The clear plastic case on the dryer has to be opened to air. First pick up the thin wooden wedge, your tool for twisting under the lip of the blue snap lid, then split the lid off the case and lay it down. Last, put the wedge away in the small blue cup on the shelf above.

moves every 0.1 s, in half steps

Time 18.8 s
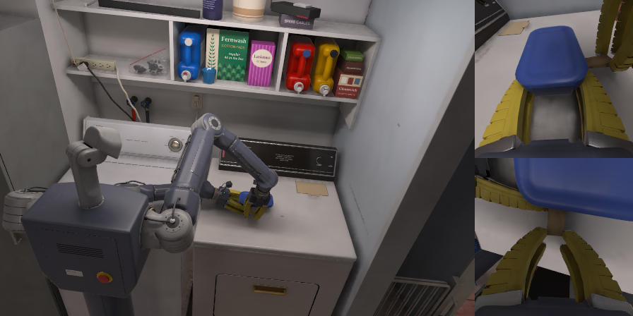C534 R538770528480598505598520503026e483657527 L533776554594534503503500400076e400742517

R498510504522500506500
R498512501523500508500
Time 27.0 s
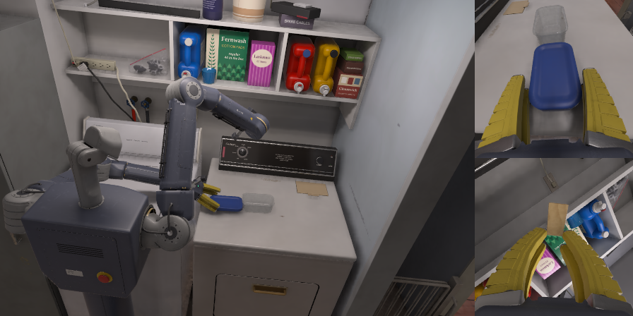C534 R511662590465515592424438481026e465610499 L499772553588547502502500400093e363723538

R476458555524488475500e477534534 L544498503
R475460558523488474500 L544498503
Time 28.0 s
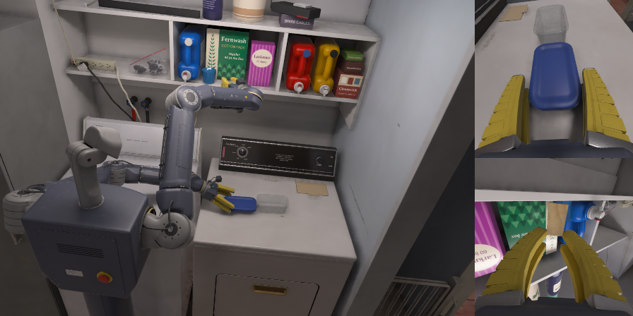C534 R498640620453505588412496453026e462623511 L515772554588547502503500400093e381726533

R488484524506500488500 L464504499
R495492511504500495500 L467506499
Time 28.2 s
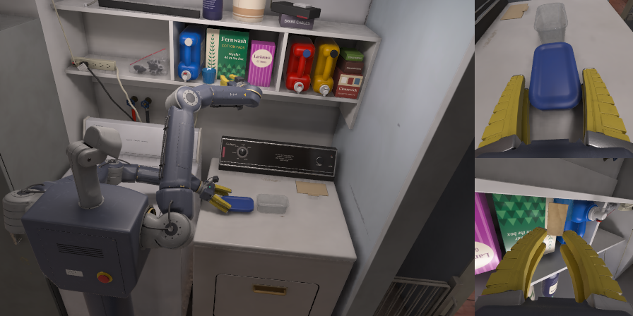C534 R497639622453505588412500453026e462624511 L511772554588547503503500400093e377725534

L474508499
L488508497
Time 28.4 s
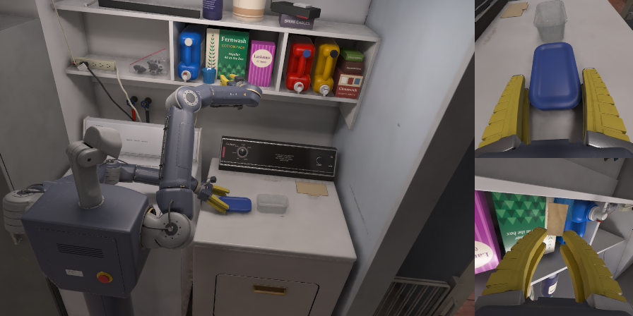C534 R497639622453505588412500453026e462625512 L509773554588547502503500400093e375726535

L496506501
L500504500
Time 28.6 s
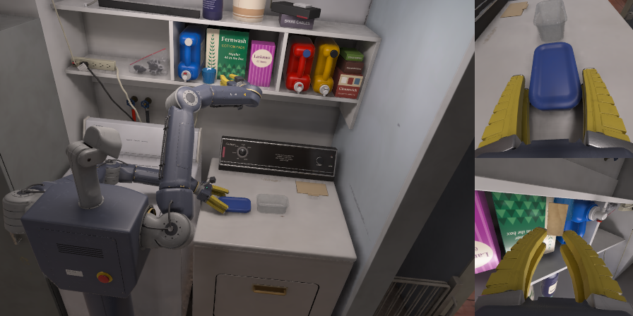C534 R497639622453505588412500453026e462625512 L509773554588547502503500400093e374726535

hold
hold
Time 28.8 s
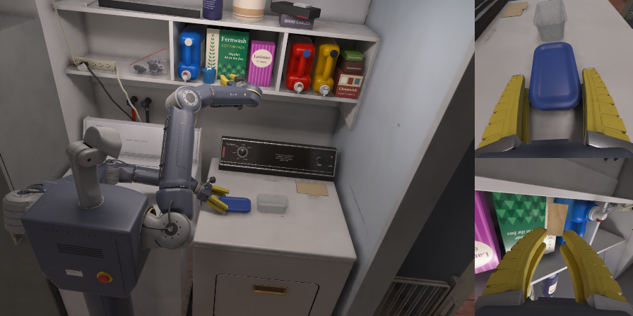C534 R497639622453505588412500453026e462625512 L509773554588547502503500400093e374726535

R495492511499502498500 L500504500498500501515
R488480521499504498500
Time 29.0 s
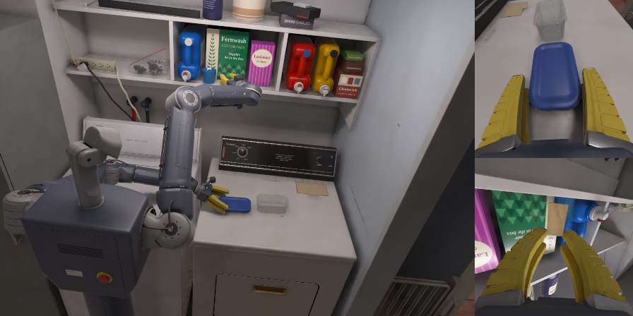C534 R497638623454505589411500454026e462625512 L509773554588547502502500400093e374726535

R477460536497508500500
R468444551497512500500
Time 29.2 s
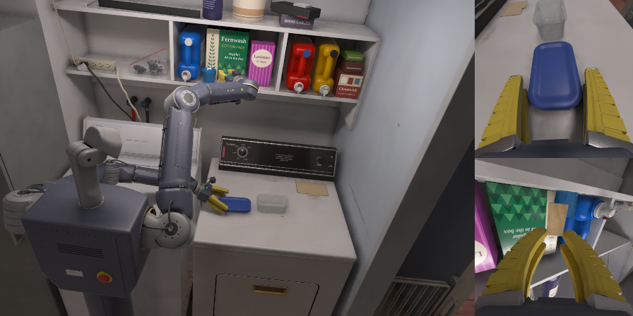C534 R494633628456507590410500456026e461625512 L509774554588547502502500400104e374726535

R460436561496514498500 L500500500
R457438566497516500500e486510505
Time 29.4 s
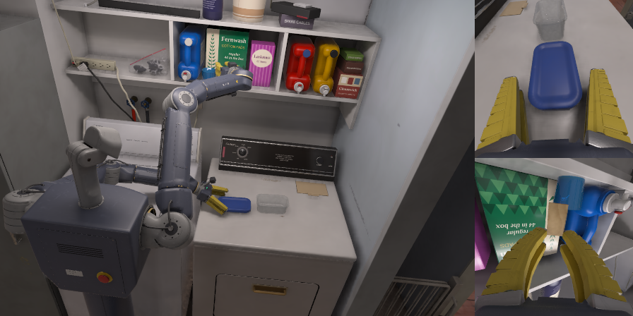C534 R490626634461509592408500461026e459627513 L509774554588547502503500400110e374726535

R451452565500518500500e484514509
R449468562500520500500 L497496500
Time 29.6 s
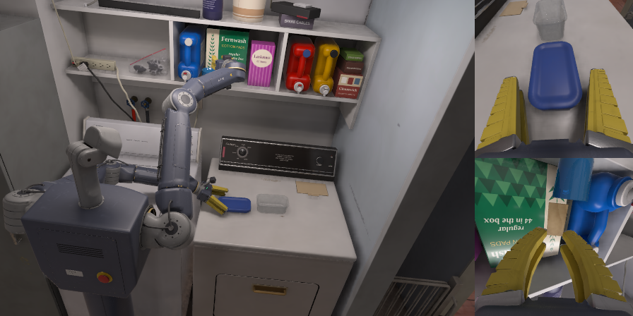C534 R484622641467509594406500466026e458628514 L509774554588547502503500400110e374726535

R446484559500520500500 L487490499
R450496551502518499500 L477484499
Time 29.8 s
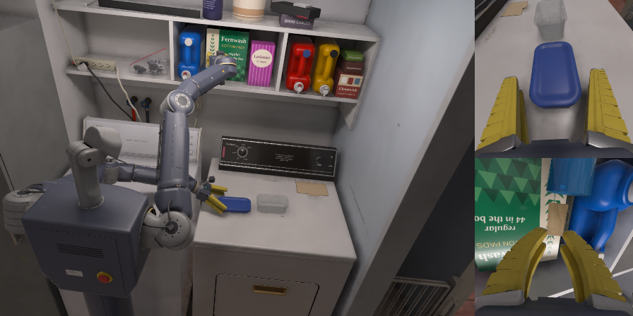C534 R479620647473510596404500473026e456631515 L507772554588547502503500400110e373725536

R463502537503512500500 L474478499
R476502522501508502500 L476478500e475474513
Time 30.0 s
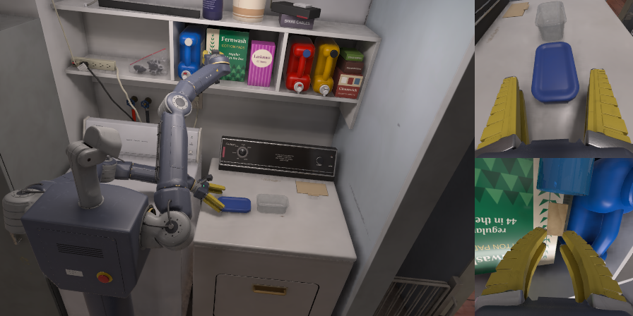C534 R475621651477509597403500477026e454633517 L504770554588547502503500400110e370723537

R491502511 L487484499
L496494498
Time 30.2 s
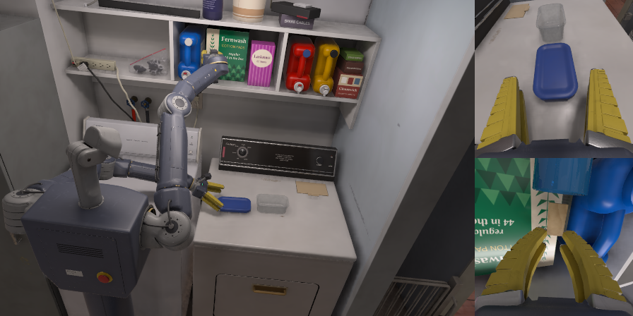C534 R474621652478509597403500478026e453634517 L503769554588547502503500400110e368721538

hold
R502500499
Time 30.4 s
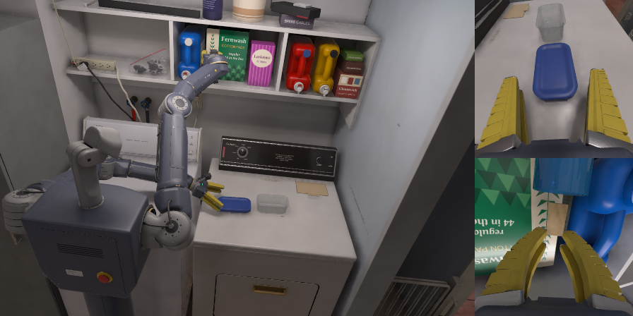C534 R474621652478509597403500478026e453635517 L503769554588547502503500400110e368721538

L497498500
R500504500 L490490500
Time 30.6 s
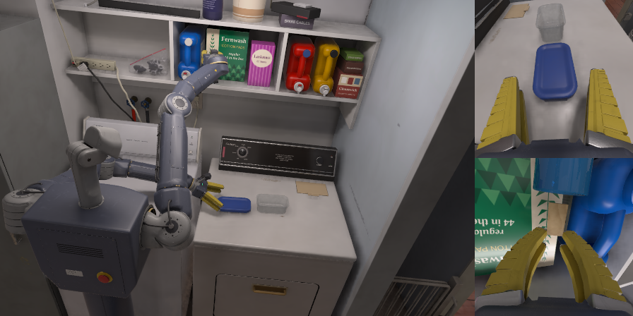C534 R474621652478509597403500478026e453634517 L502768554588547502503500400110e368721538

R500512500 L478476501
R500526500 L464450499
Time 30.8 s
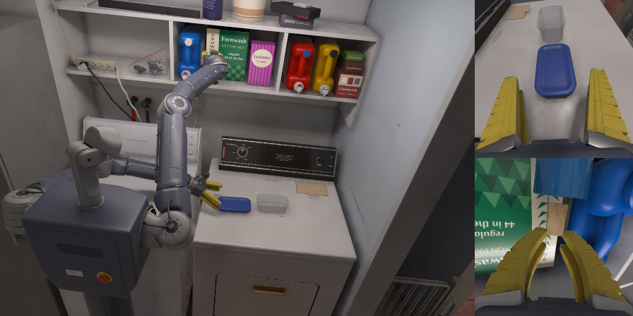C534 R474622652478509597403500478026e453635517 L501766554588547502503500400110e365719539

R500534500 L454428498
R498540501 L452422498
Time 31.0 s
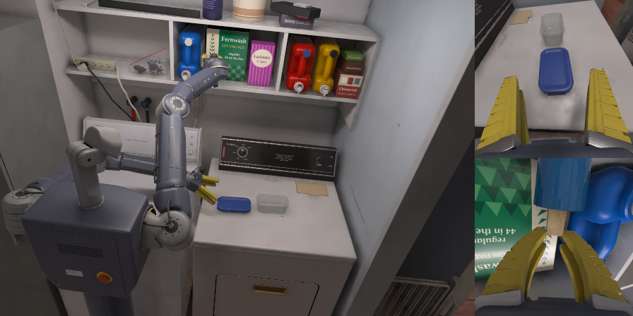C534 R475625651478509597403500478026e451635517 L496759554588547502503500400110e360714541

R500542500 L457428499
R500536500e490504500 L469444498
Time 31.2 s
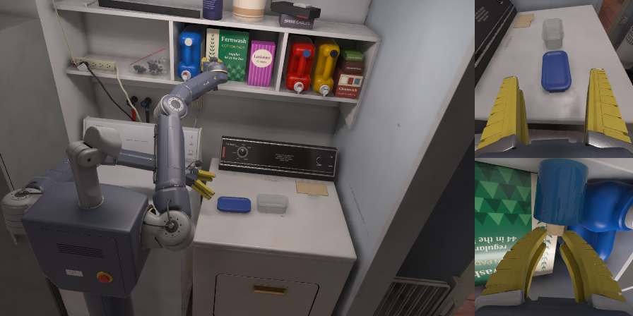C534 R475631652478509597403500478026e449637518 L490749554588547503503500400110e354709542

R500524500500500500514 L482464499
R500512500 L492484496
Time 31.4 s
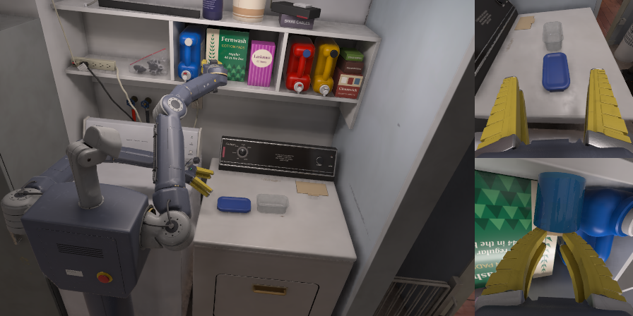C534 R475633651478508597403500478026e449637518 L489746553588547502503500400110e352706543

hold
R500502500499500498500
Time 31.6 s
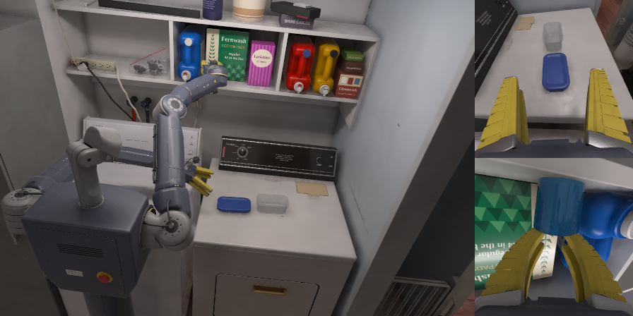C534 R474633652478509597403500478039e448637518 L489746553588547502503500400110e352706543

hold
hold
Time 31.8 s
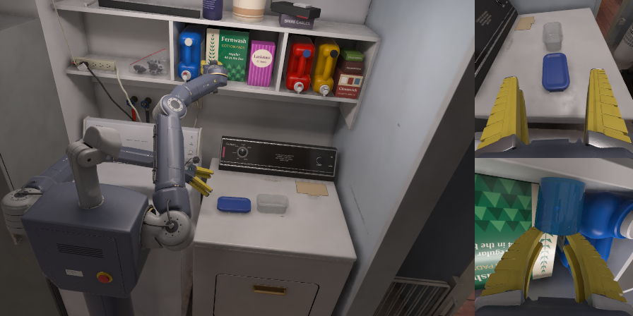C534 R475633651478509597403500478041e448637518 L489746553588547502503500400110e352706543

hold
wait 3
R500494497
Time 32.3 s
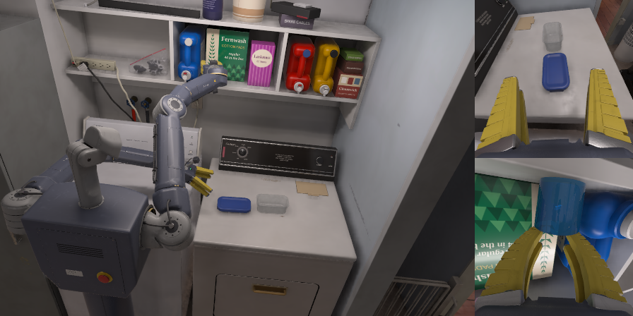C534 R474633652478509597403500478041e448637518 L489746553588547502503500400110e352706543

R501490494
R503482488
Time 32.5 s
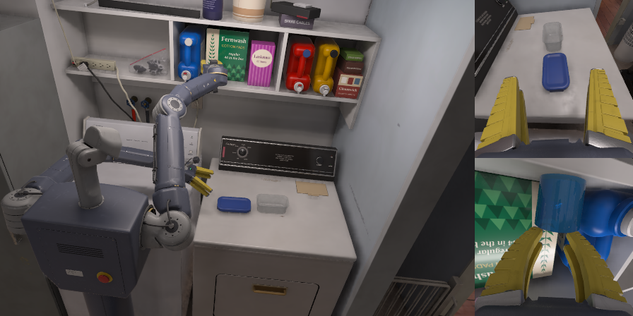C534 R475632651478509597403500478041e448636517 L489746553588547502502500400110e352706543

R506476481500498500540
R514468468500492500540
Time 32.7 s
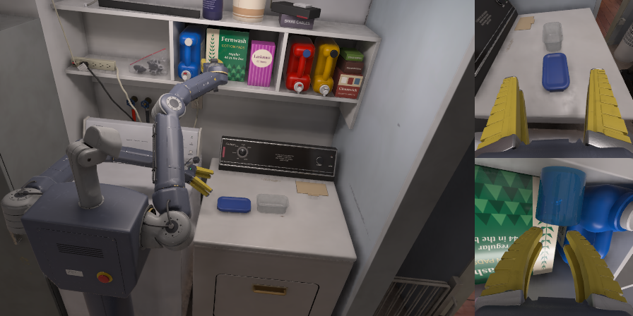C534 R475630649477509597403500477041e448635516 L489746553588547502502500400110e352706543

R521468458500488500540
R531468448500484500540
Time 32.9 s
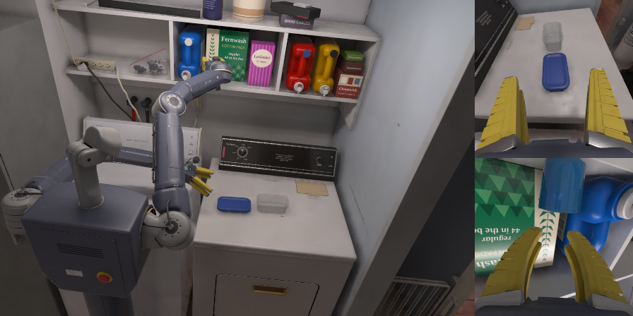C534 R477626645473509596404500473049e449632515 L489746553588547502502500400110e352706543

R531470443500482500540e529460479
R532474445498482501540
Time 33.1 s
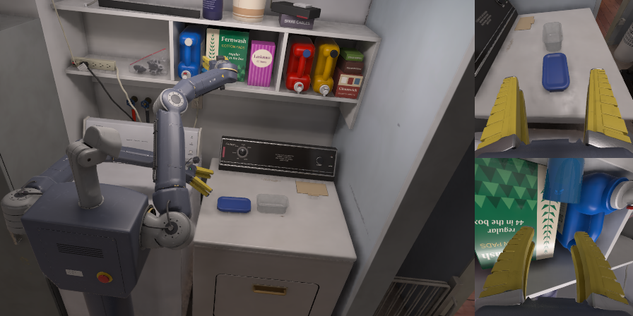C534 R480624640469509595405500469068e451628512 L489746553588547502502500400110e352706543

R526478451498484501535
R518484467500486500500
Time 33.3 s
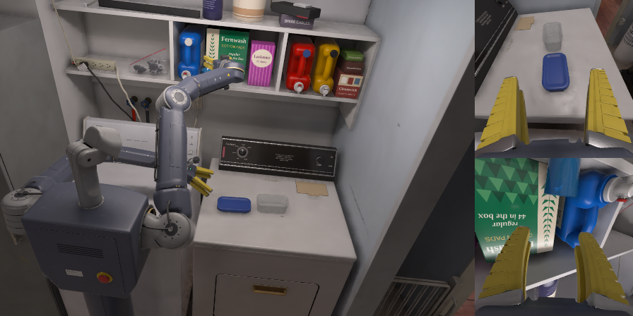C534 R483621633462509592408500462083e454624510 L489746553588547502502500400110e352706543

R512490479 L498500501
R506496491500496500500
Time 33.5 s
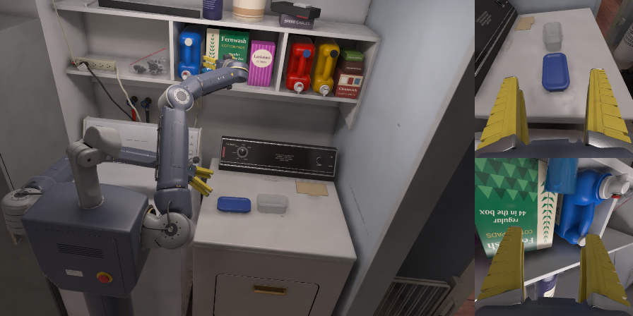C534 R485620631459509591409500459100e456623510 L489746553588547502502500400110e351706543

hold
hold
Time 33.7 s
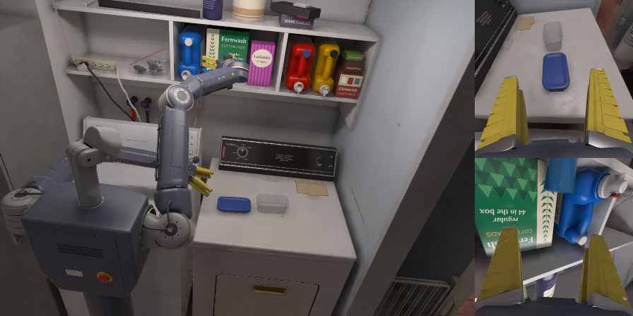C534 R485619630458509590409500458110e456623510 L488746553588547502503500400110e351706543

hold
hold
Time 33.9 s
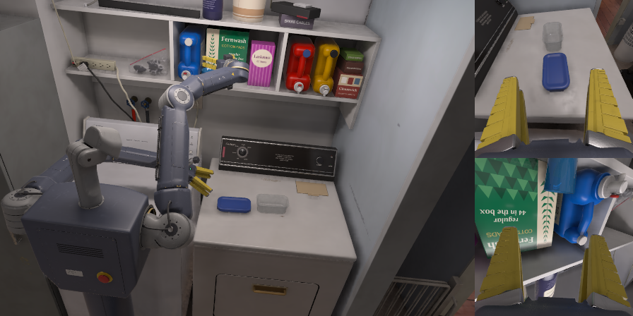C534 R485619630458509590409500458110e456623510 L488746553588547502503500400110e351706543

hold
hold
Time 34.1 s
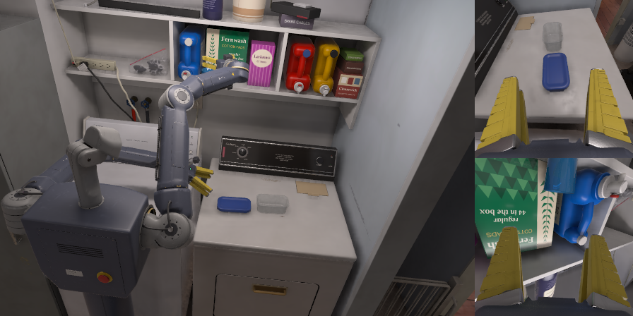C534 R485619630458509590409500458110e456623510 L488746553588547502503500400110e351706543

hold
hold
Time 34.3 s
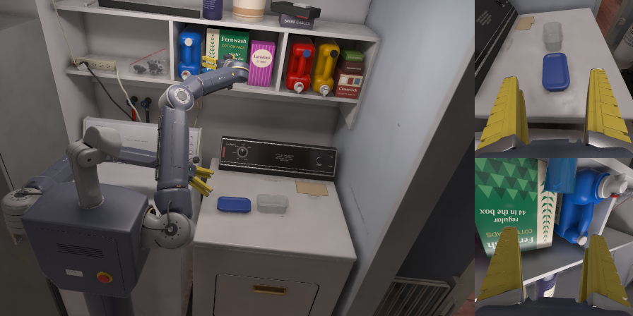C534 R485619630458509590409500458110e456623510 L488746553588547502503500400110e351706543

hold
hold
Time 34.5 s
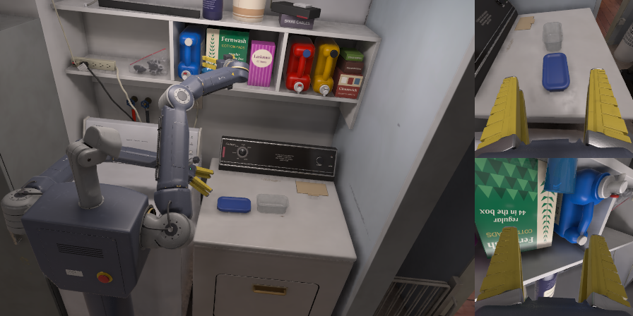C534 R485619630458509590409500458110e456623510 L488746553588547502503500400110e351706543

done
